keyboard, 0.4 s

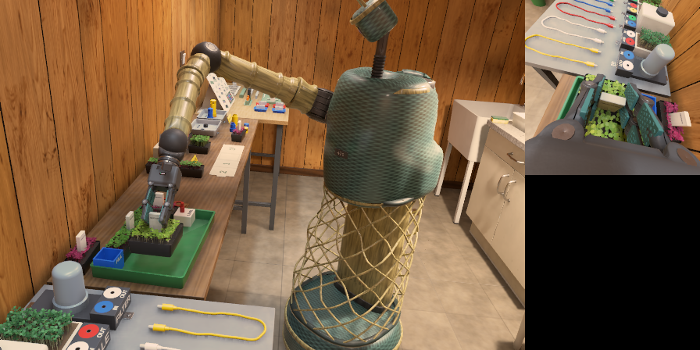R -257 587 1039, -9 68 -73, -99 0 12, 36. Base. Camera 1575, 2 39 92, 100 -6 0

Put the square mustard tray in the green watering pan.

> d16 f19 s12 k1 x10
